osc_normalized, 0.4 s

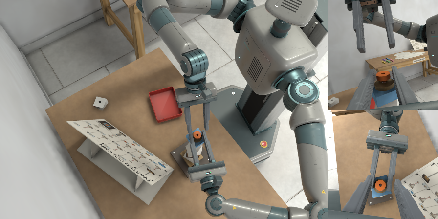R 484 206 364, 9 47 -88, 98 -19 0, 50. L 480 210 296, -21 -98 0, -98 21 0, 39. Base. Camera 749 525 1369, -17 -39 -91, -92 40 0

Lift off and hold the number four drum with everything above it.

[-0.001, -0.002, -0.001, 0.000, 0.000, 0.000, 0.32, -0.001, 0.002, 0.000, 0.000, 0.000, 0.000, -0.73, 0.000, 0.000, 0.000]
